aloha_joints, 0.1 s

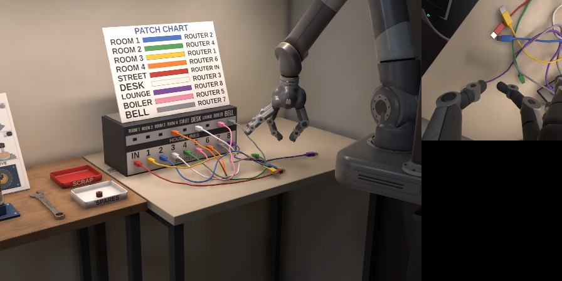R joints 27 12 13 128 -22 41 -43, 466 -123 97, 7 -8 -99, 89 46 2, 20, tips 0 -23 176, 30 125 157, 0 21 178, -30 125 157. Torso joints 773. Base. Camera -402 1373 604, 59 -75 -29, -78 -62 0
[0.465, 0.210, 0.229, 2.242, -0.380, 0.714, -0.748, 0.13, 0.000, -0.023, 0.176, 0.030, 0.125, 0.157, 0.000, 0.021, 0.178, -0.030, 0.125, 0.157, 0.773, 0.000, 0.000, 0.000]

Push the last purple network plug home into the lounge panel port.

[0.463, 0.236, 0.154, 2.220, -0.390, 0.737, -0.553, 0.13, 0.000, -0.023, 0.176, 0.030, 0.125, 0.157, 0.000, 0.021, 0.178, -0.030, 0.124, 0.157, 0.773, 0.000, 0.000, 0.000]
